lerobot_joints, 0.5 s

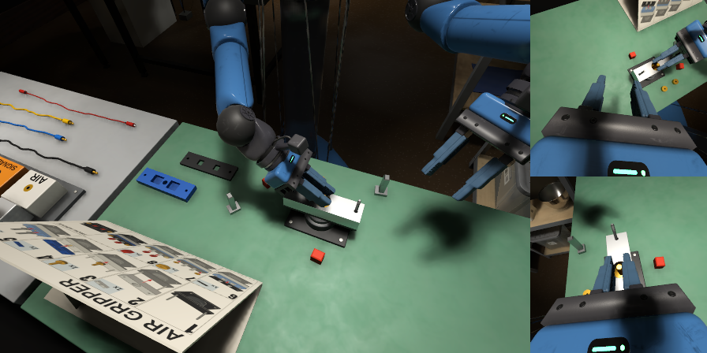R joints -13 20 66 50 -63 107, 599 56 950, 25 75 -60, 95 -32 0, 18. L joints 15 25 87 38 -94 118, 639 228 1069, 37 -53 -76, -82 -57 0, 46. Torso joints 807. Base. Camera 913 6 1433, -59 -13 -80, -10 99 -8
{"right_j1.pos": -12.6, "right_j2.pos": 20.1, "right_j3.pos": 66.0, "right_j4.pos": 49.8, "right_j5.pos": -63.1, "right_j6.pos": 107.0, "right_grip.pos": 19, "left_j1.pos": 15.2, "left_j2.pos": 24.6, "left_j3.pos": 86.9, "left_j4.pos": 37.6, "left_j5.pos": -94.4, "left_j6.pos": 118.5, "left_grip.pos": 49, "t1.pos": 807.3, "forward.pos": 0.0, "left.pos": 0.0, "turn_left.pos": 0.0}

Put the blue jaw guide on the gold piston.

{"right_j1.pos": -12.5, "right_j2.pos": 19.7, "right_j3.pos": 67.8, "right_j4.pos": 49.3, "right_j5.pos": -64.0, "right_j6.pos": 108.2, "right_grip.pos": 28, "left_j1.pos": 15.2, "left_j2.pos": 24.6, "left_j3.pos": 86.9, "left_j4.pos": 37.6, "left_j5.pos": -94.4, "left_j6.pos": 118.5, "left_grip.pos": 49, "t1.pos": 807.3, "forward.pos": 0.0, "left.pos": 0.0, "turn_left.pos": 0.0}
